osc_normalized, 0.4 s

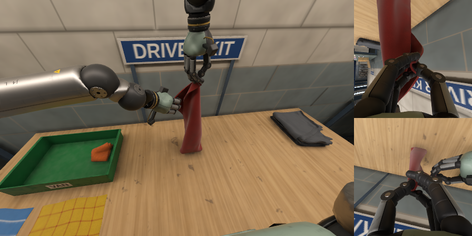R 547 -146 487, 8 -12 -99, -24 96 -14, 0, tips 0 -3 144, 23 -5 143, 0 12 150, -23 -7 142. L 566 -65 362, 57 -59 -56, 76 64 10, 0, tips 0 6 145, 23 5 143, 0 -10 149, -23 5 144. Base. Head -8 42. Camera 138 -11 670, 73 -10 -67, -14 -99 0

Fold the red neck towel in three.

[0.046, 0.004, 0.036, -0.041, -0.087, 0.365, 1.00, 0.000, 0.000, 0.000, 0.000, 0.000, 0.000, 0.000, 0.000, 0.000, 0.000, 0.000, 0.000, 0.025, 0.147, 0.134, 0.250, -0.003, -0.102, 1.00, 0.000, 0.000, 0.000, 0.000, 0.000, 0.000, 0.000, 0.000, 0.000, 0.000, 0.000, 0.000, 0.000, 0.000, 0.000, 0.000, 0.000]
